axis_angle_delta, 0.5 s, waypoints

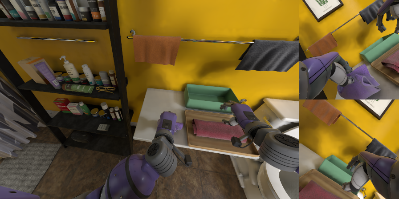R 509 -287 157, 55 0 -84, 84 1 55, 44, tips 15 17 124, 24 76 125, 6 77 125, -10 40 66. L 456 -40 117, 56 -6 -83, -82 8 -56, 6, tips 16 -34 125, 25 -54 126, 8 -56 126, -10 -43 56. Base. Head 9 45. Camera 174 13 534, 70 11 -70, 16 -99 0

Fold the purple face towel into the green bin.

right position: 0.0 0.0 0.0; rotation: 0.07 -1.00 0.02 0.9; gripper: 4.4; thumb: 0.0 0.0 0.0; ring: 0.0 0.0 0.0
left position: 3.1 -0.5 3.5; rotation: 0.07 0.27 -0.96 13.8; gripper: 0.0; thumb: 0.1 -2.2 -0.8; index: -0.3 1.1 -0.5; middle: -0.2 1.1 -0.6; ring: 0.0 0.0 0.1
head: 0.1 0.0
